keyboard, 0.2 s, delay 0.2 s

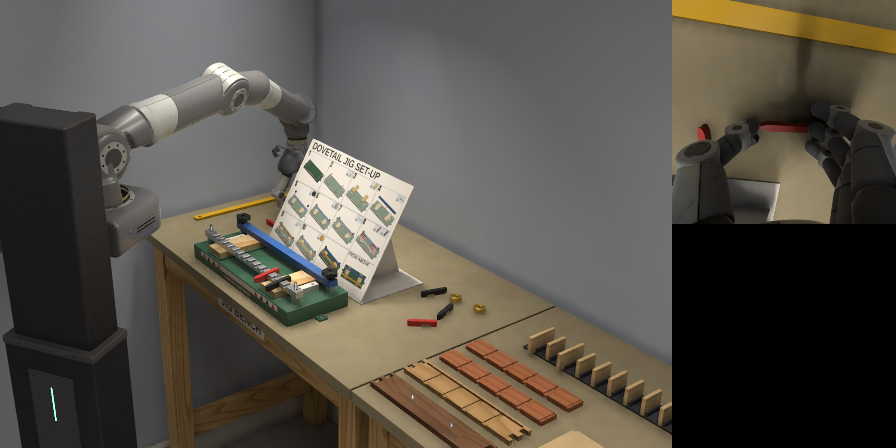R -105 1029 2464, 0 100 0, 76 -1 65, 69, tips 0 -47 176, 30 44 178, 0 45 178, -30 44 178. Base. Camera 1053, 0 40 91, 100 0 0

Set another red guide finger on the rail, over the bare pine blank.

> x23 thumb 0 18 -4 index 0 -9 -2 middle 0 -10 -2 ring 0 -10 -2
